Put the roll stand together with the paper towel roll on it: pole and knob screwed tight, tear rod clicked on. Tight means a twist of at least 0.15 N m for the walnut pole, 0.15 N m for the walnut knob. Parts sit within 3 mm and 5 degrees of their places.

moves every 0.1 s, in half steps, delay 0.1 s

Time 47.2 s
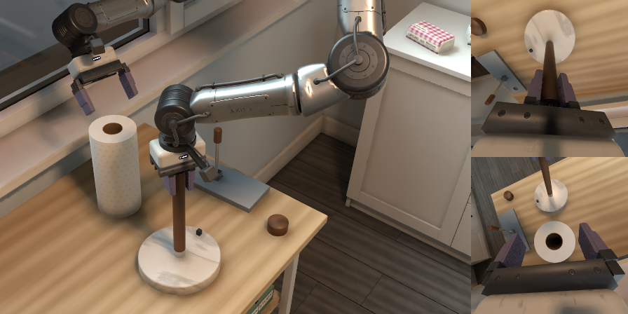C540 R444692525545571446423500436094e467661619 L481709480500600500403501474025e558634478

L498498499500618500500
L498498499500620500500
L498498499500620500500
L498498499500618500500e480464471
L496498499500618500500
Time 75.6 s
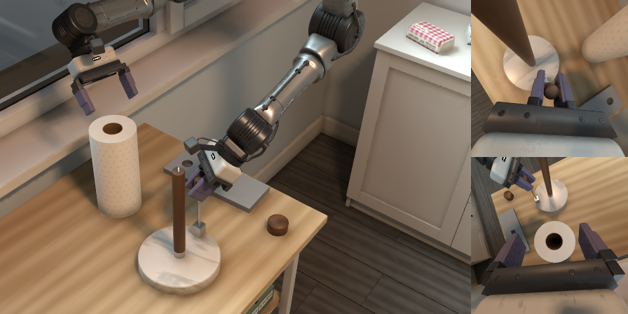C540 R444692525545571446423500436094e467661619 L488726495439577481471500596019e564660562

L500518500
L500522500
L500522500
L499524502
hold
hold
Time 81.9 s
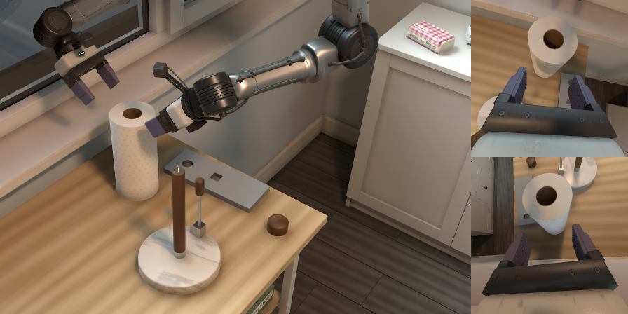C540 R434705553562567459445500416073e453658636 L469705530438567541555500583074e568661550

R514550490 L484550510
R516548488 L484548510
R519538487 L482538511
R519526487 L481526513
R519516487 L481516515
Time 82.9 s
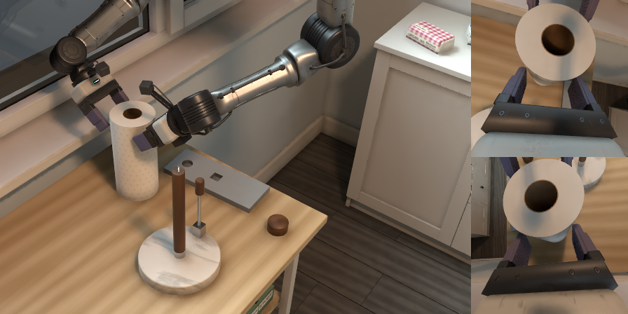C540 R441718548562567459445500417073e457660630 L461718535438567541555500583074e559662551

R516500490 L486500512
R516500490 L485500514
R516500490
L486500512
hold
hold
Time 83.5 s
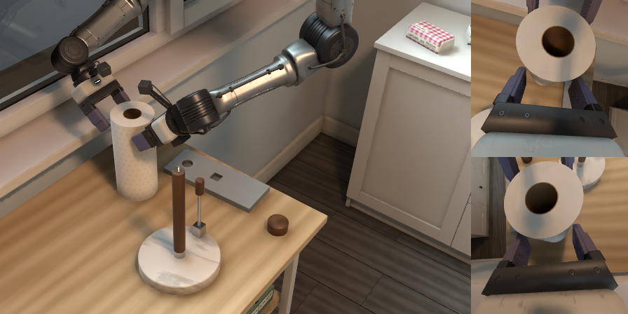C540 R442718547561568459444500417074e457660630 L461718535438567541555500584075e559662552

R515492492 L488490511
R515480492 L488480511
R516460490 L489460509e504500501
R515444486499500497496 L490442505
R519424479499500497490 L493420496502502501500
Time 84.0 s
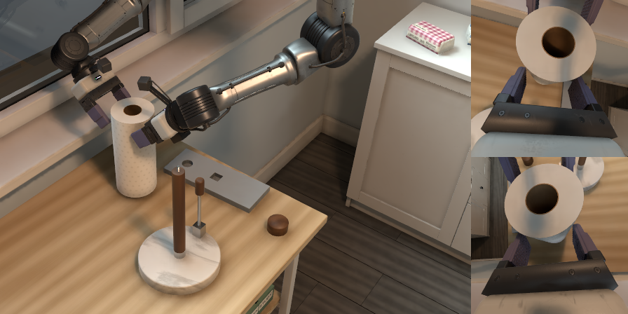C540 R442713547561568459444500417075e458660632 L461713535438567541555500584075e561662552

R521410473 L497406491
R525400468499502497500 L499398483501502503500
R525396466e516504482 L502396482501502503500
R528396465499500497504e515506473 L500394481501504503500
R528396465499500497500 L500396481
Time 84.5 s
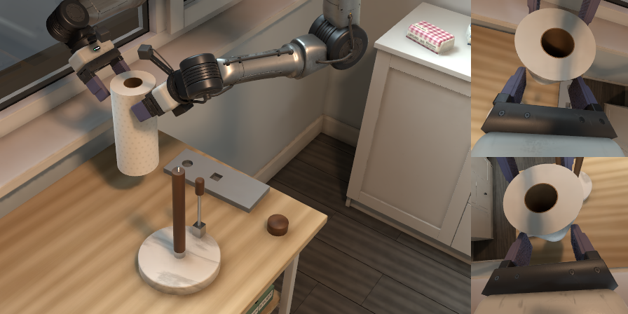C540 R445689542560568458443500418068e460660630 L463690530439567542556500583075e563662548

R527396467 L500394481
R525396468499500497500e483506467 L502396482502502501500
R524396466e447504477 L503396478
R524396464499500497500e414500479 L503396476501504503500
R530402457499500497500e413500462 L508400469
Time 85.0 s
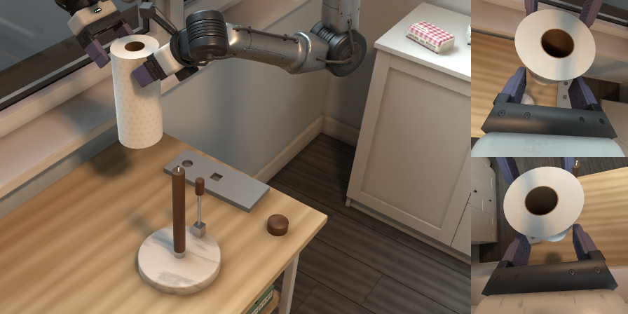C540 R449663535560568457441500419075e450661623 L466663523440568543558500582075e559662539

R535410448499500497500e422500442 L513408458e474496435
R542420434e451500415 L523422442e496488406
R548432423 L526434431502502501500e521476387
R553450412497498497500 L534452421e535470391
R556468404 L538468413e539470412
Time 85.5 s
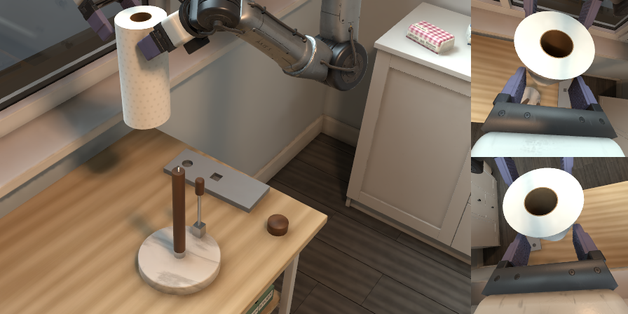C540 R455645522559568456440500420075e439661608 L472645510440567544559500581075e559659521

R556484403 L539486412e553464420
R556492403 L539494410e551464432
R556496403 L539498410
R553498408 L536502415
R546504420 L529508428
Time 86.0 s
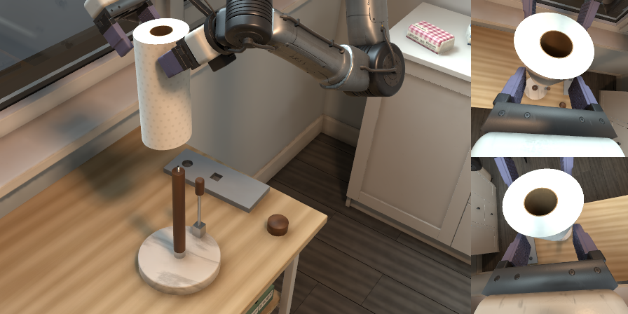C540 R467640498559567455440500420075e445659584 L484640487441567545560499580075e571651502

R538514441 L521516446
R525520466 L509522473
R516518484 L499522491
R510512495 L495516503
hold
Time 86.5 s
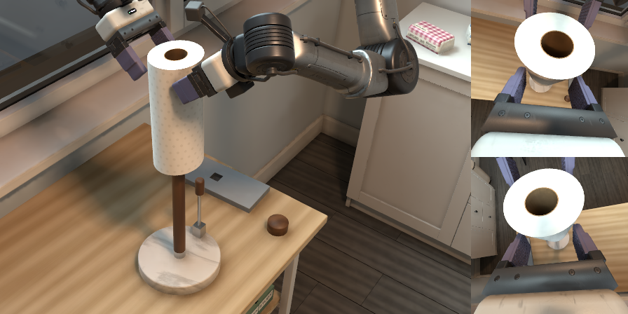C540 R473644486560567456440500420075e448656576 L490644474441567545560499580075e576648498

hold
hold
R508508496 L494506506
R508516496500500500500 L493514508
R508528496 L493528508
R508536496 L493540508
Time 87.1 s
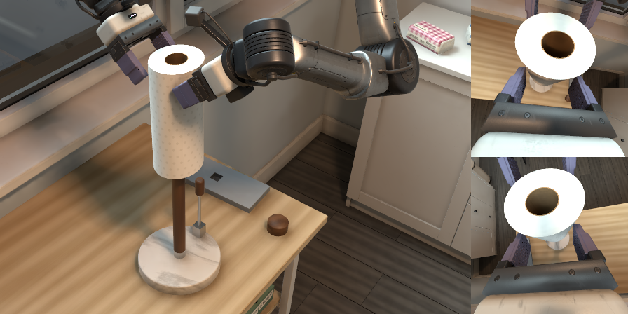C540 R473646486560567456440500420075e448657577 L490646474441567544559499580075e576648499

R508550496 L494552506
R509562497 L494564506
R509580497 L493580508
R509594497 L493594508
R508602496 L493602508
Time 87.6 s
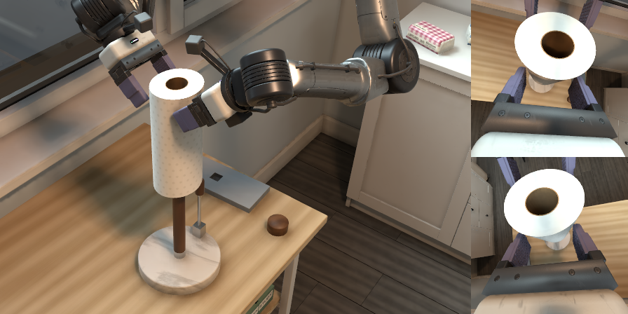C540 R473659486559567456440500420075e450658582 L490660474441567544559499580075e577650504

R509604497e505504523 L493606508
R509606497 L493608508
R509606499 L493606508
R509598497 L493600508
R508588496 L493592508
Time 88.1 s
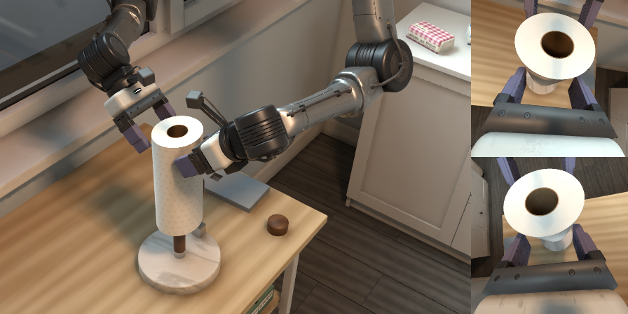C540 R473689486560567456440500420075e451660588 L490689474440567545560499580075e575654511

R508570496 L491574508
R508556494 L491558508
R510544495 L492544506
R508538494 L492540506
R508530494 L491534508
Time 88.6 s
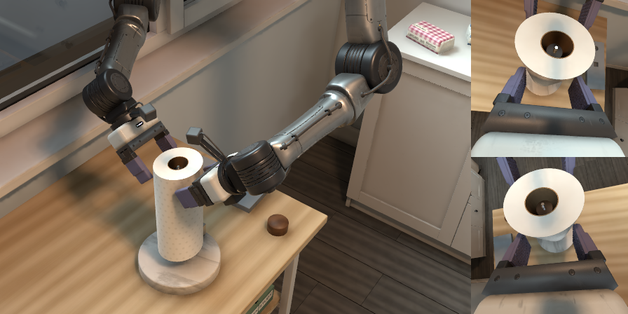C540 R473704486560567456440500420075e452660587 L490704474441567545559499580075e572655512

R508524494 L491526508
R510516495 L494518506
R510510495 L491512508
hold
hold
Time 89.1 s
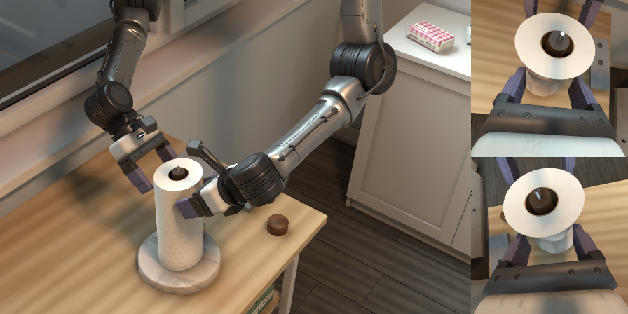C540 R473710486559567456440500420075e452659586 L490710474441567544559499580075e569655512

hold
hold
R508498494 L491504508
R508500494
R508502494 L491506508
hold
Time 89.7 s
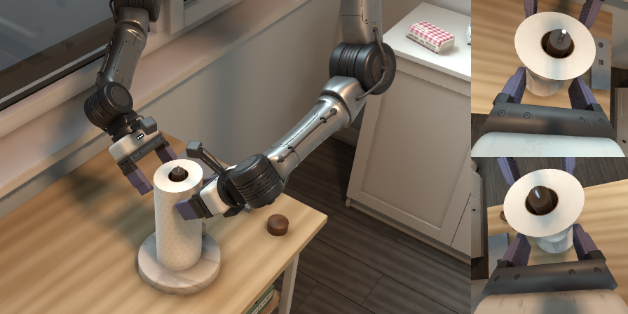C540 R473710486559567456440500420075e452659586 L490710474441567544559500580075e569655512

R510502495 L491504508
L491504508
R510502495 L491504508
R508502494 L491504508
hold
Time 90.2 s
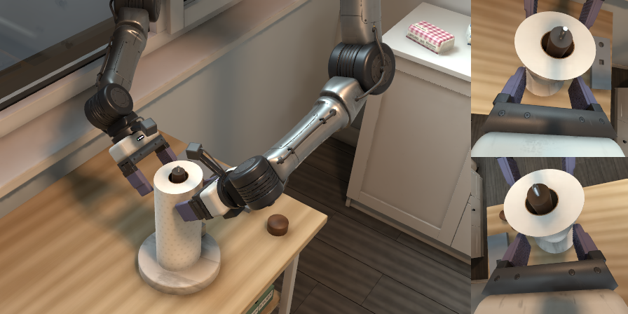C540 R473711486560567456440500420075e452659585 L490711474441567544559499580075e569655512

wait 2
R507502498 L497504503
R502502501500500500503 L502504501500500500503
R499502504 L505502497
R494500506500500500520 L509502497500500500520
R486500510 L513500492
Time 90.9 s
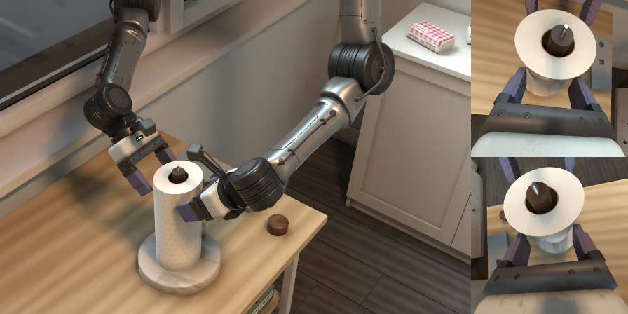C540 R473711486560567456440500420076e452659586 L490712474440567545559499580074e569655512

R481500513 L516500488
R481500515 L519500485
R483500514 L519500485
R489500509 L514500490
hold
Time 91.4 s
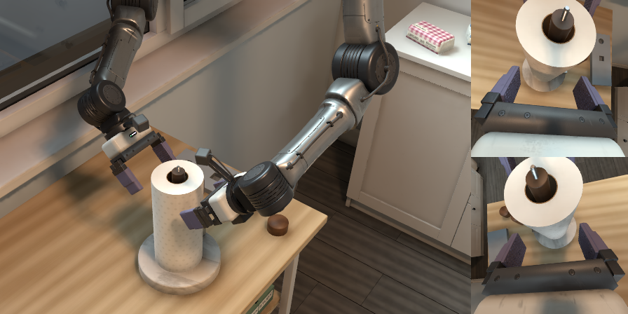C540 R468711490560567456440500420094e450660589 L495712471440567545560499580094e571654510

hold
hold
R495498509500502500500 L506492495
R489496522501506503500 L516484490498500499500
R478494543503512503500 L539476489495498494500
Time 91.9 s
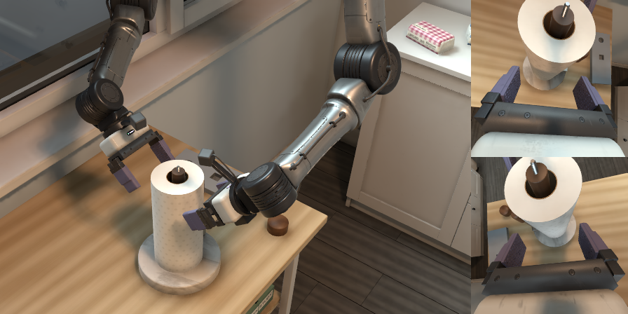C540 R467711491559567455440500420094e450660590 L496711470440567544559500580094e571654510

R470492562505518504500e497512577 L560480496493496489495
R459490581506524506500e496510597 L569508522488494479500
R454488592506526506500 L564542550484492472492
R455488588506524506500 L558564569483490467500
R461490576505522506500 L557568571482490465494
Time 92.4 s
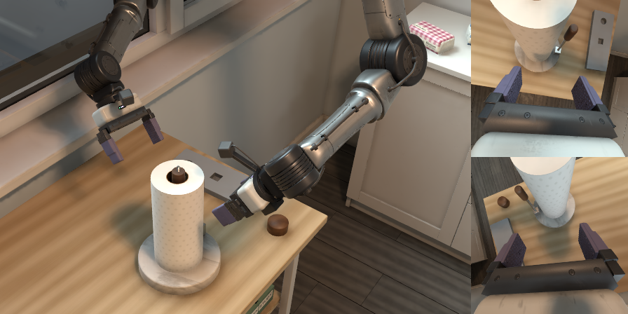C540 R458708509547572449426500433094e450662610 L510713475450580534555498583086e584653515

R473492550503516503500 L556566568480490464500
R481496532502510501500 L556564568479490466497
R491498514502504501500 L555564570479490466500
L558564569479490466496
L557564571481490467500
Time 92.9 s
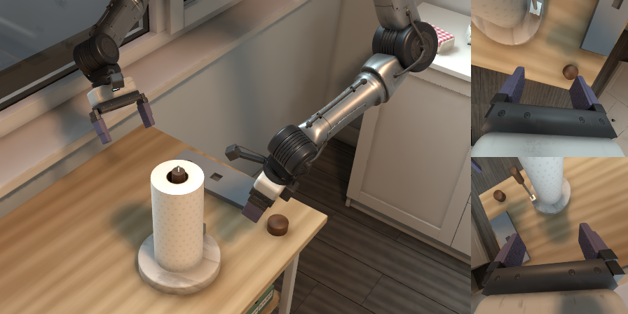C540 R452707519540574446420500441094e451661623 L526732495478597514546498589076e594653535

L558564569481490467500
L548562559482492471500
L537560548486494477500
L523548526492496485500
L511534512
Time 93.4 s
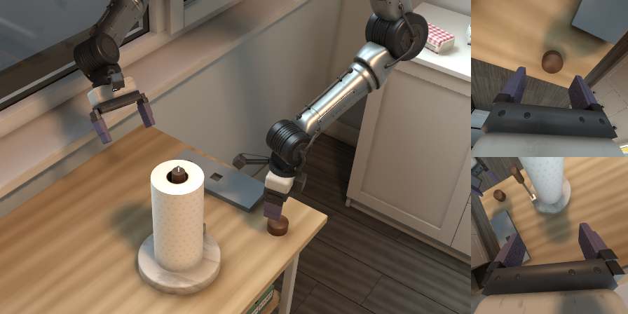C540 R453707519540574446420500440094e451661623 L536746508499600501540500592076e593654547

L502516501
hold
hold
hold
L500510500
L500520500500500500485
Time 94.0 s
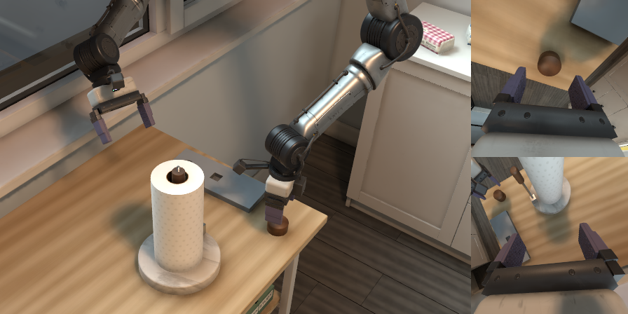C540 R453707519540574446420500440094e451661623 L537749508500600500540500592076e590655548

L500536500
L501546498
L501550498
L500546500
L500536500
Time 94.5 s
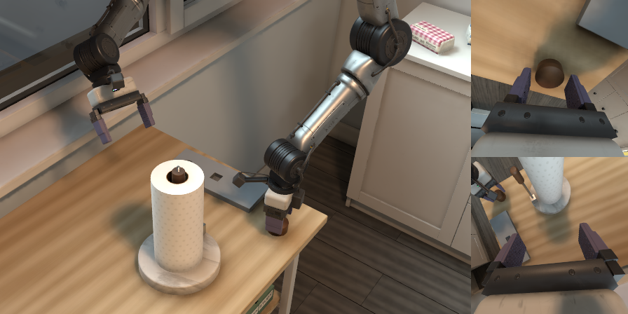C540 R453707519540574446420500440094e451661623 L537759508500600500540500592061e585658546

L499526502
L500512500
L500504500
hold
L500500500500500500482
hold
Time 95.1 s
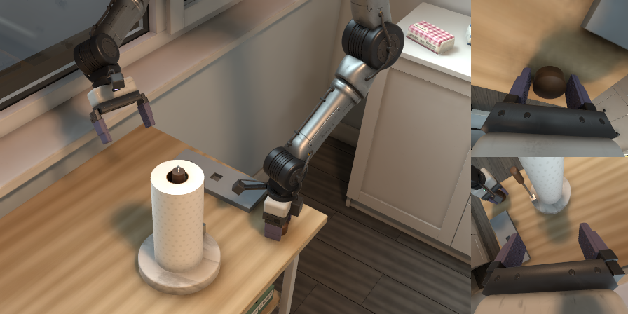C540 R453707519540574446420500440094e451661623 L537764508500600500540500592061e581659545

hold
hold
hold
hold
L500500500500500500493
L500500500500500500504
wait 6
L500488500
L501474498
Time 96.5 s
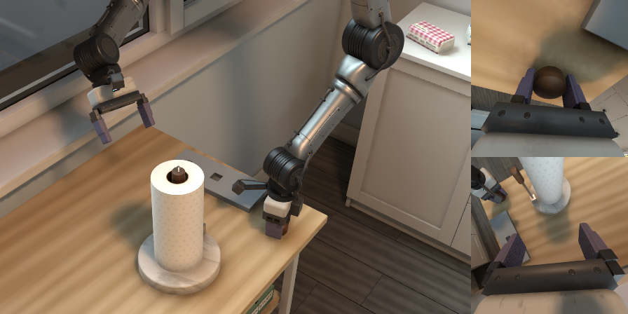C540 R453707519540574446420500440094e451661623 L537764508500600500540500592049e581659545

L501452492e536488505
L499432483500498500500e544484501
L497416463500496500500
L496410446500492500500
L492408432500490500500
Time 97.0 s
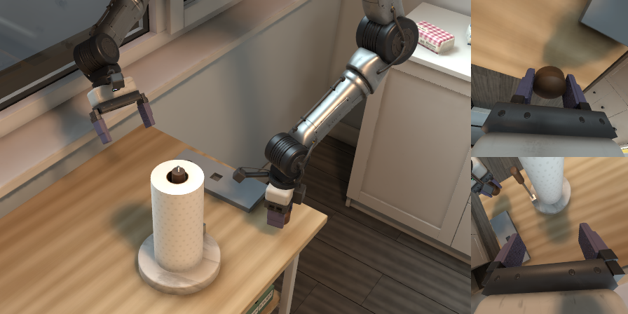C540 R453707519540574446420500440094e451661623 L537748503500600500538500593049e590655545

L491410430500490500500
L485408430500490500500e510494461
L478408432500488500500e501498458
L461406439500484500500e483504461
L446410451500482500500
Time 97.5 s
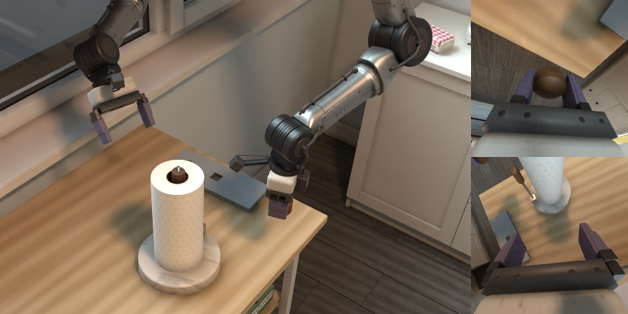C540 R453707519540574446420500440094e451661623 L534727488500600500530500595049e593654538

L429416467500480500500
L417424476500478500500
L407430489500478500500
L403436496500478500500e416520481
L401440502500478500500e411516484
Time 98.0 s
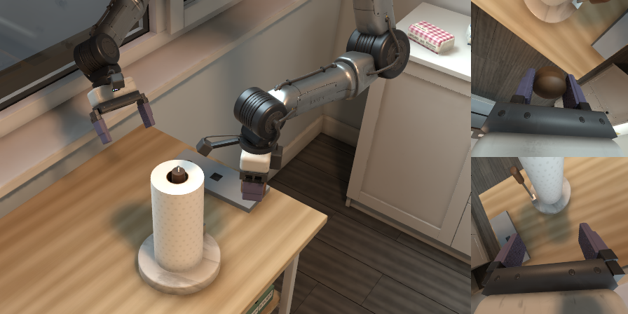C540 R453707519540574446420500440094e451661623 L516706479500600500512500599049e579658532

L401440502500478500500e404512484
L398440503500478500500e399506487
L402446504500478500500e401502487
L415466502500480500500e415498492
L432490502500484500500
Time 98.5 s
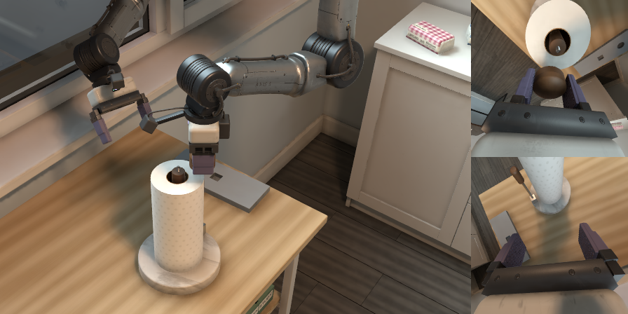C540 R453707519540574446420500440094e451661623 L488690480500600500491500600049e550661528

L462512500
L485520501
L502516501
L502506501
hold
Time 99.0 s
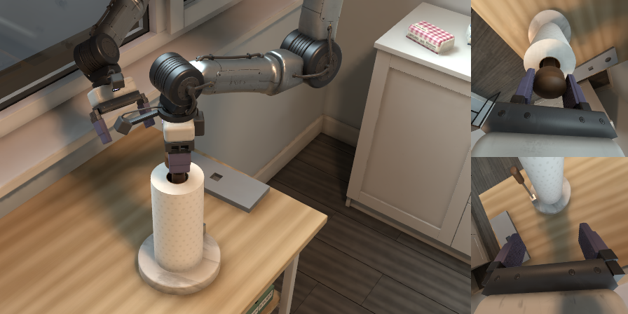C540 R453707519540574446420500440094e451661623 L481692480500600500486500599049e546661528

hold
hold
L501504498
L501506498
L501510498
L500510500
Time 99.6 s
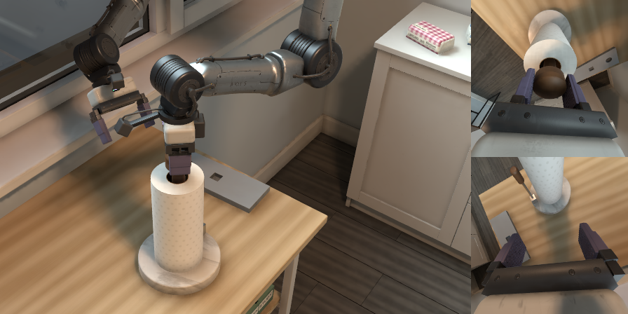C540 R453707519540574446420500440094e451661623 L481693480500600500486500599049e546661528

L500512500
L500510500
L500512500
L500510500
L500506500
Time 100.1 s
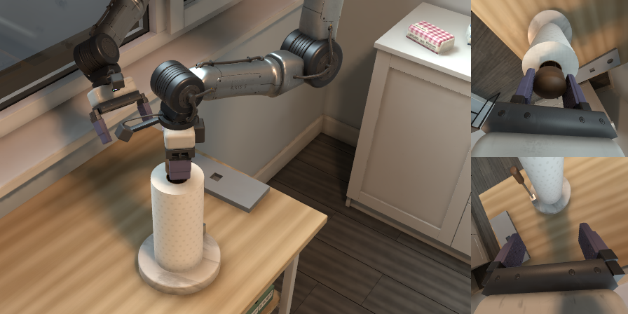C540 R453707519540574446420500440094e451661623 L481696480500600500486500599049e546661529

hold
hold
L500504500500546500500e522496469
L500504500500592500500
L500504500500618500500
L498504499500620500500e543480425
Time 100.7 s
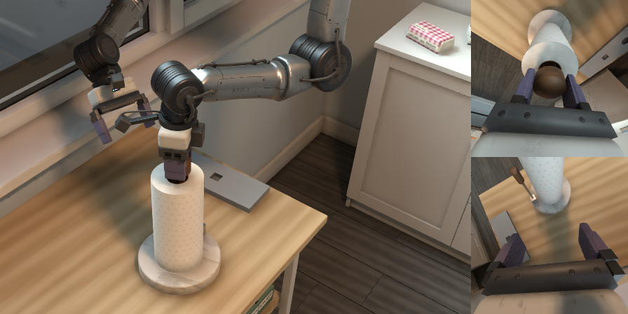C540 R453707519540574446420500440094e451661623 L481696480500600500535500594049e552659520

L500504500500620500500
L500504500500620500500
L500504500500620500500
L500504500500620500500
L500504500500620500500e519464433
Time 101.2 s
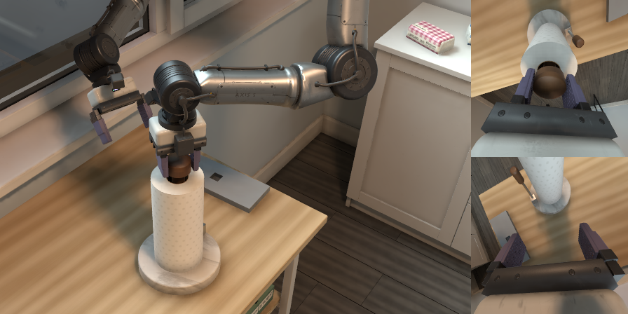C540 R453707519540574446420500440094e451661623 L481696480500600500596500526049e559654506

L500504500500620500500
L500504500500620500500
L500504500500620500500
L500504500500620500500
L500504500500620500500
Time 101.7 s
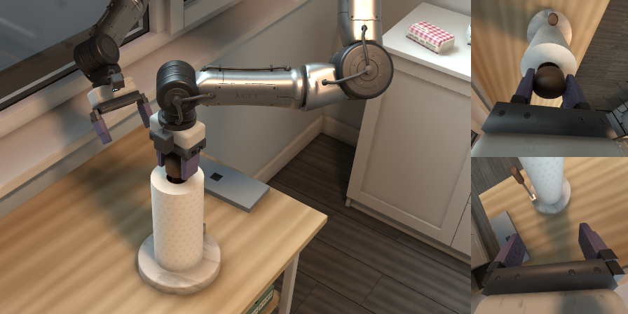C540 R453707519540574446420500440094e451661623 L481696480500600500571500430049e562645491

L500504500500620500500
L500504500500620500500
L500504500498620499500
L500504500498620499500
L501504498498620499500
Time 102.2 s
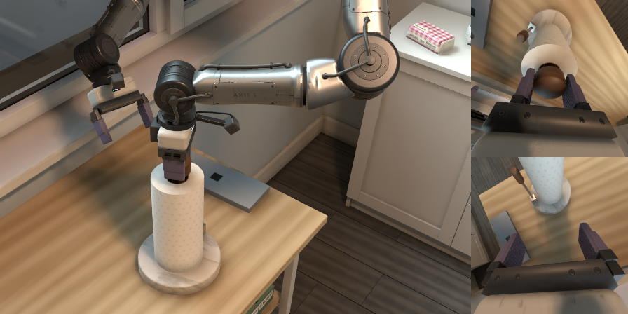C540 R453707519540574446420500440094e451661623 L481696480500600500475500403049e562636480

L501504498498620499500
L501504498498620499500e488462465
L501504498498622499500
L501504498500620500500
L499504497500620500500
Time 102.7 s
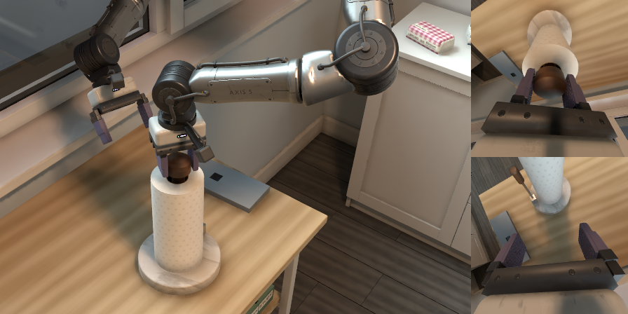C540 R453707519540574446420500440094e451661623 L481696480500600500403500474049e559627471

L499504497499620502500
L499504497499620502500
L498504499500618500500
L498504499500620500500
L498504499499620502500
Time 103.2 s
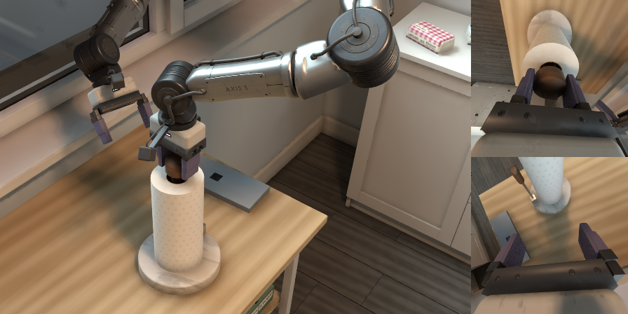C540 R453707519540574446420500440094e451661623 L482696480500600500429500570049e555619465

L498504499499612502500
L498504499500574500500
L498504499500532500500
hold
hold
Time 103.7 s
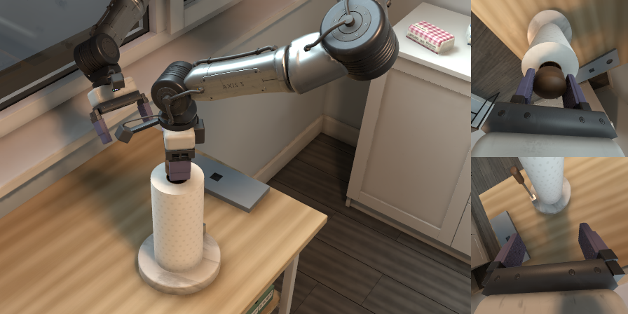C540 R453707519540574446420500440094e451661623 L482696480500600500485500599049e552613462

L498504499500500500510
L498504499500500500508
hold
hold
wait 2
L500500500500492500500
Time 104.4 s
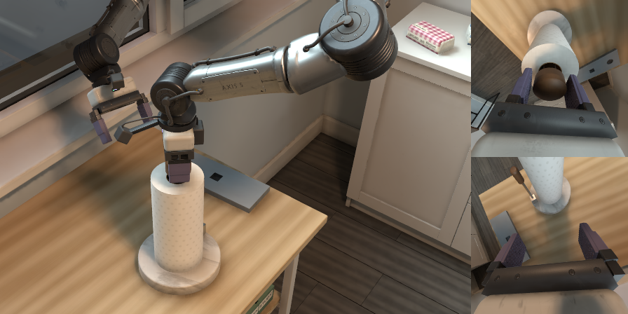C540 R453707519540574446420500440094e451661623 L481697480500600500485500599057e552614462

L500500500500454500500
L500500500500410500500
L500502500500386500500
L500500500500382500500
L500500500500382500500e515526518
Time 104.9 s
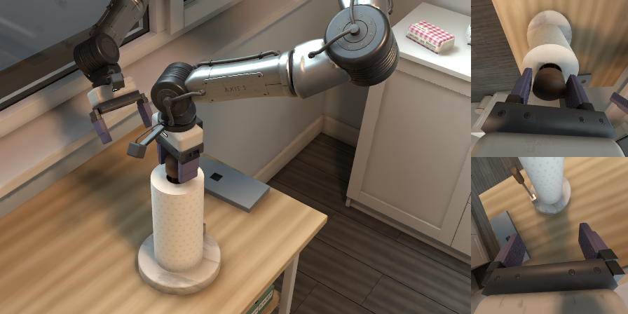C540 R453707519540574446420500440094e451661623 L481697480500600500430500572057e555618464

L500500500500382500500
L500502500498382499500
L502502501500382500500
L499500502500382500500
L500500500500382500500
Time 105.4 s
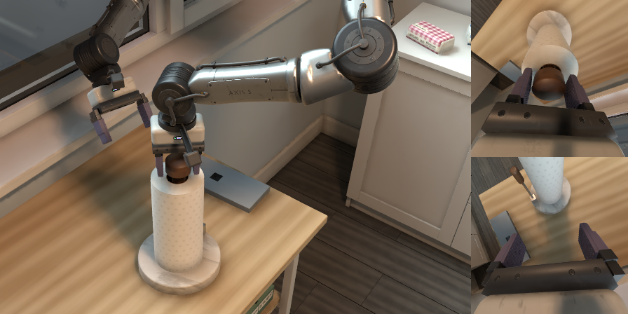C540 R453707519540574446420500440094e451661623 L482697480500600500406500465057e559627471

L500500500500382500500
L500502500500382500500
L500500500500382500500
L500500500500382500500
L500500500500382500500
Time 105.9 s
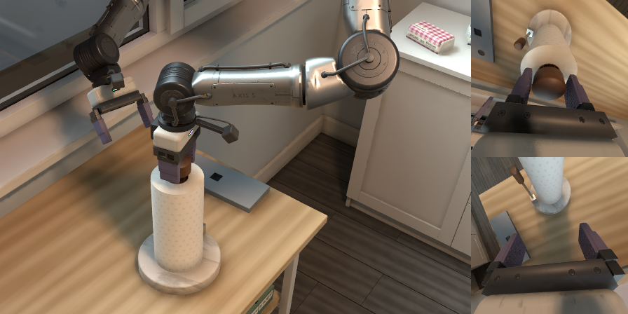C540 R452707519540574446420500440094e451661623 L481697480500600500473500404057e561634478

L499502502500382500500
L499502502500382500500
L500500500500382500500e502532540
L500500500498380499500
L500500500498382499500
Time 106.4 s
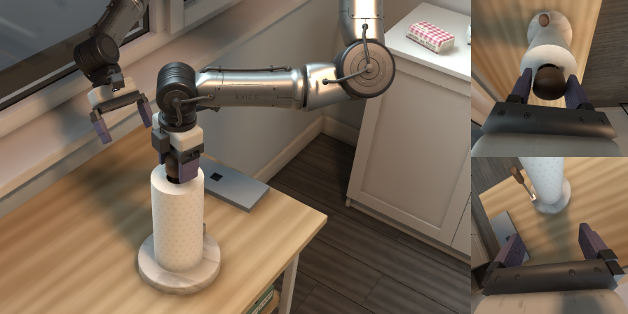C540 R453707519540574446420500440094e451661623 L481697480500600500577500436057e562645490

L499502502500382500500
L500500500500382500500
L500500500500382500500e487532555
L500500500500382500500
L500500500500382500500
